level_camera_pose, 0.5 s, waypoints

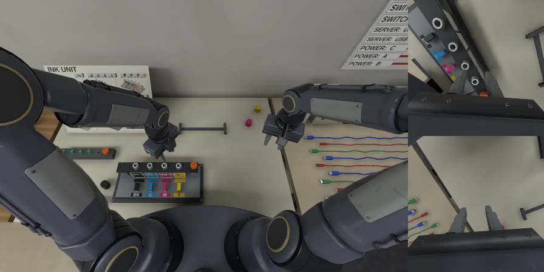R 245 574 335, 0 100 0, -93 0 36, 38. L -133 598 309, 0 100 0, 55 0 83, 38. Base. Head 0 57. Camera 1545, 0 84 54, 100 0 0
R561643334500600500407500536038 L467650327500600500555500583038 B500500500 E500500

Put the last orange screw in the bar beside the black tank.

L420658338500600500505500600038
